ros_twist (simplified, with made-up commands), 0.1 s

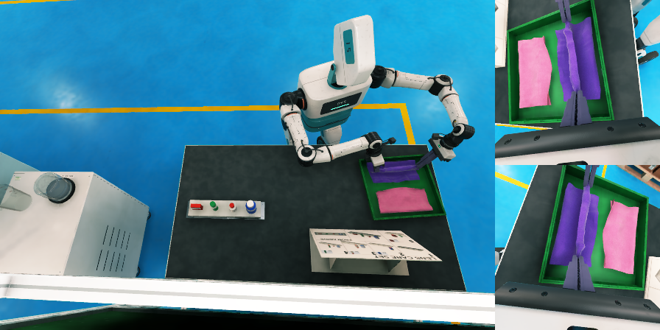R 469 101 65, 27 29 -92, 95 -22 21, 2. L 518 313 65, 11 -38 -92, -95 23 -21, 2. Base. Camera 816 -605 1375, -41 5 -91, 29 95 -8

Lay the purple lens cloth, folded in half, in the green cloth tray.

right_twist: {linear: {x: 0.092, y: -0.018, z: -0.078}, angular: {x: -0.07, y: -0.22, z: -0.01}}
right_gripper: {position: 0.002}
left_twist: {linear: {x: 0.086, y: -0.026, z: -0.087}, angular: {x: -0.07, y: -0.16, z: 0.04}}
left_gripper: {position: 0.002}
cmd_vel: {linear: {x: 0.000, y: 0.000}, angular: {z: 0.00}}
